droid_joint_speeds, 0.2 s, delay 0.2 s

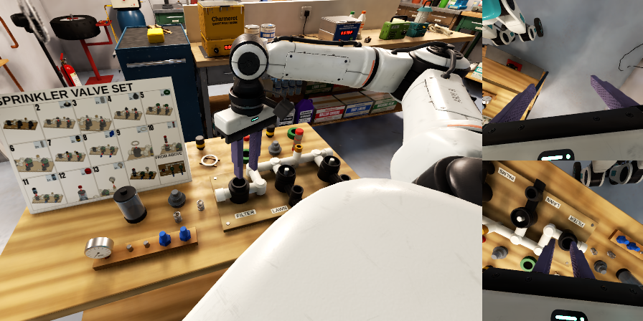R joints 100 80 -93 120 95 -95 53, 362 -367 116, 0 0 -100, 22 98 0, 34. L joints 2 122 19 95 125 -105 15, 346 440 338, 0 0 -100, 0 100 0, 128. Torso joints 372. Base. Head -50 42. Camera 124 -64 488, 48 -57 -67, -77 -64 0

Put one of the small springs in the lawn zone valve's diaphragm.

[-0.19, -0.66, -0.02, -0.29, -0.07, 0.20, -0.50, 0.73, 0.00, 0.00, 0.00, 0.00, 0.00, 0.00, 0.00, 0.00, 0.002, 0.000, 0.000, 0.00, 0.00, 0.00]
